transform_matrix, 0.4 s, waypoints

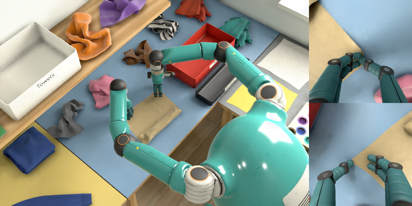R 610 -144 22, -1 1 -100, -67 74 2, 32, tips 0 -25 145, 12 24 147, -12 24 147. L 636 74 15, -1 -1 -100, 83 56 -1, 0, tips 0 5 143, 12 -6 145, -12 -7 145. Base. Camera -197 725 1614, 40 -41 -82, -76 -65 -4
right matrix: -0.741 -0.671 -0.014 0.610 -0.671 0.741 0.015 -0.144 0.000 0.020 -1.000 0.022; gripper: 0.032; thumb: 0.000 -0.025 0.145; index: 0.012 0.024 0.147; middle: -0.012 0.024 0.147
left matrix: -0.561 0.827 -0.008 0.636 0.827 0.561 -0.013 0.074 -0.006 -0.014 -1.000 0.015; gripper: 0.000; thumb: 0.000 0.005 0.143; index: 0.012 -0.006 0.145; middle: -0.012 -0.007 0.145
base: 0.000 0.000 0.000

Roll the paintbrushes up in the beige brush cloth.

right matrix: -0.736 -0.677 -0.014 0.612 -0.677 0.735 0.015 -0.144 0.000 0.020 -1.000 0.018; thumb: 0.000 -0.026 0.146; index: 0.012 0.025 0.147; middle: -0.012 0.024 0.146
left matrix: -0.562 0.827 -0.008 0.637 0.827 0.561 -0.012 0.074 -0.005 -0.013 -1.000 0.011; thumb: 0.000 -0.010 0.134; index: 0.012 0.006 0.139; middle: -0.012 0.005 0.139
